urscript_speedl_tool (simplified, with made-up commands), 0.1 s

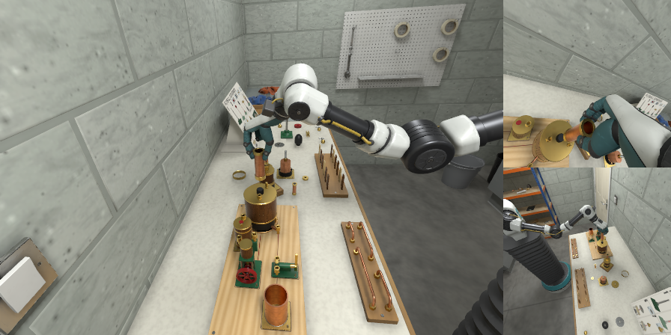R 1 326 602, -1 100 0, -82 -1 57, 19, tips 15 28 124, 25 62 126, 6 62 125, -11 43 56, -22 42 51. Base. Camera 592, -3 52 85, 100 6 0

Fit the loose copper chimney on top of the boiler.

speedl(in_tool([0.007, -0.001, 0.056, 0.02, 0.02, 0.02]), a=5)
rq_move(243)
set_thumb([0.000, 0.000, 0.000])
set_index([0.000, 0.000, 0.000])
set_middle([0.000, 0.000, 0.000])
set_ring([0.000, 0.000, 0.000])
set_little([0.000, 0.000, 0.000])
set_base([0.000, 0.000, 0.00])
